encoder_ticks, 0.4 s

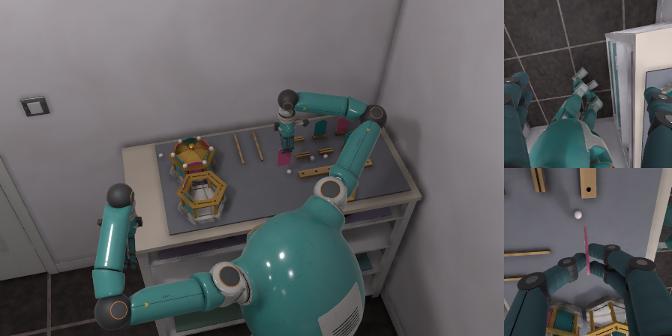R joints 112 103 -76 119 -66 95 72, 377 -353 184, -4 2 -100, -86 51 4, 0, tips 0 -8 145, 12 7 146, -12 7 146. L joints 124 101 -69 115 -59 111 4, 355 340 287, 0 1 -100, 73 -69 -1, 126, tips 0 75 145, 12 -74 147, -12 -74 147. Torso joints 436. Base. Camera -521 710 1682, 46 -46 -76, -69 -72 1
3322,3224,1179,3401,1292,3131,2870,0,0,-8,145,12,7,146,-12,7,146,3458,3197,1259,3353,1382,3306,2096,126,0,75,145,12,-74,147,-12,-74,147,436,0,0,2048

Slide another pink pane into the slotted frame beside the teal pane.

3417,3052,1160,3400,1332,3123,3058,0,0,3,139,12,-1,142,-12,-1,142,3459,3198,1260,3352,1383,3306,2096,126,0,75,145,12,-74,147,-12,-74,147,435,0,0,2048
